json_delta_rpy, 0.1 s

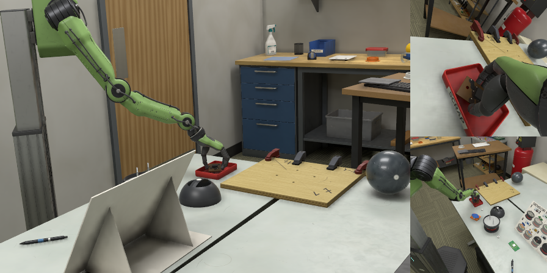R 596 -240 769, 0 -1 -100, 99 -17 0, 46, tips 15 16 124, 21 77 125, 4 77 125, -13 75 122. Base. Camera 133 -2298 1446, 20 95 -25, 97 -22 -5

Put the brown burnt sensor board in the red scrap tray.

{"arm": {"position": {"x": -0.6, "y": -0.1, "z": -4.5}, "grip": 0.32, "thumb": {"thumb_x": -1.1, "thumb_y": -4.1, "thumb_z": 0.5}, "index": {"index_x": 0.1, "index_y": 1.3, "index_z": 0.4}, "middle": {"middle_x": -0.3, "middle_y": 1.2, "middle_z": -0.1}}}
